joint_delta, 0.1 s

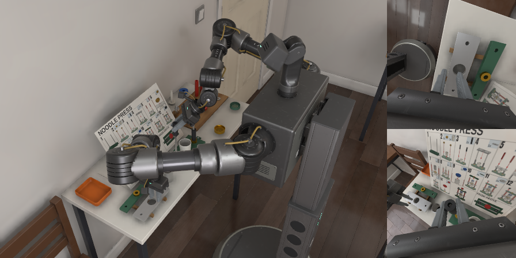R joints 103 6 -108 122 -55 -41 -20, 491 54 220, 54 45 -71, 64 -77 0, 21. L joints 96 45 -123 121 -63 -10 75, 417 311 70, 0 0 -100, 100 4 0, 24. Torso joints 742. Base. Camera -260 1092 1322, 40 -64 -66, -85 -53 -1

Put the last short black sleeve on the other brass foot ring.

R425506472474546442426488 L500500500500500500501500 B500500500
